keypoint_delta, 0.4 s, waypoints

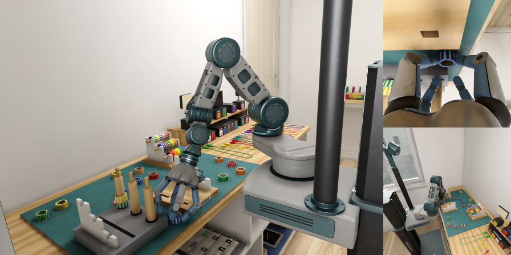R -95 469 734, -37 81 -46, 19 -42 -89, 56, tips 0 -39 157, 40 0 157, 0 35 157, -34 0 157. Base. Camera 1294, -2 26 97, 100 7 0

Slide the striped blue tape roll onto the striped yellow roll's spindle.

R501487500505489475494512525t500509498i486500497m500488497r510500498 B500500500
